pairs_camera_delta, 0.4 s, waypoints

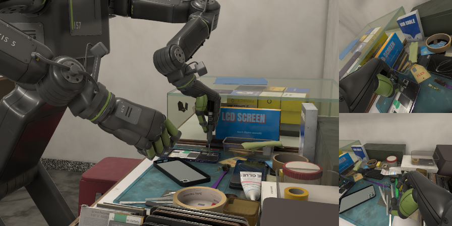R -29 64 728, 20 62 76, 95 5 -30, 16, tips 17 25 107, 17 69 108, 6 44 74, -10 40 66, -21 39 59. L 110 38 1040, 9 98 17, -81 17 -56, 2, tips 17 -34 124, 16 -56 126, 6 -45 62, -10 -44 55, -20 -38 54. Base. Camera 349, -1 -98 -21

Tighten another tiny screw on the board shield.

R: position x=+0 y=+0 z=+0 grip=+1 thumb thumb_x=+0 thumb_y=-1 thumb_z=+0 index index_x=+0 index_y=+1 index_z=+0 middle middle_x=+0 middle_y=+0 middle_z=-1 little little_x=+0 little_y=+0 little_z=+0 | L: position x=-3 y=-1 z=-1 rotation rx=-0.1 ry=-49.6 rz=-10.9 grip=-2 thumb thumb_x=+1 thumb_y=-18 thumb_z=-6 index index_x=+4 index_y=+19 index_z=-8 ring ring_x=+0 ring_y=+0 ring_z=+0 little little_x=+1 little_y=+0 little_z=+0 | base forward=+0 left=+0 turn_left=+0.0
